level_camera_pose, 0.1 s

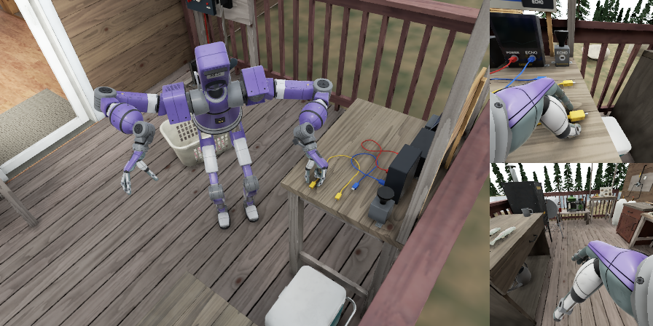R -523 1102 976, 31 82 -49, -84 0 -54, 96, tips 15 -12 123, 21 106 124, 4 106 125, -13 107 122. L 177 1241 1053, -29 82 -49, -86 0 51, 20, tips 15 -23 124, 15 -72 125, 6 -44 74, -10 -40 66. Base. Camera 1256, -7 72 69, 100 10 0
R369775494531582451416500446096t500500500i500500500m500500500r500500500 L544810513471582451414500551020t500500500i500500500m500500500r500500500 B500500500

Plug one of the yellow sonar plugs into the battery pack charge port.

L544810513471582451414500551016t500497500i500504500
